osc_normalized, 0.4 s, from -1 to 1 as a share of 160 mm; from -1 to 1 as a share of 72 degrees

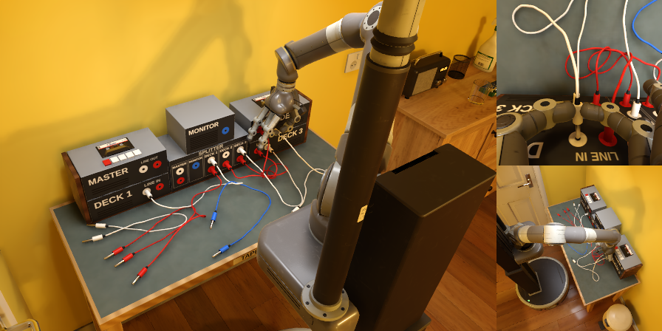R 585 -229 143, 0 6 -100, -1 100 6, 4, tips 0 -17 157, 30 95 176, 0 11 160, -30 98 175. Camera -363 570 996, 63 -45 -63, -55 -83 4

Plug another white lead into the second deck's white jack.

[0.058, 0.001, 0.004, 0.000, 0.000, 0.000, 1.00, 0.000, 0.000, 0.000, 0.000, 0.000, 0.000, 0.000, 0.000, 0.000, 0.000, 0.000, 0.000]
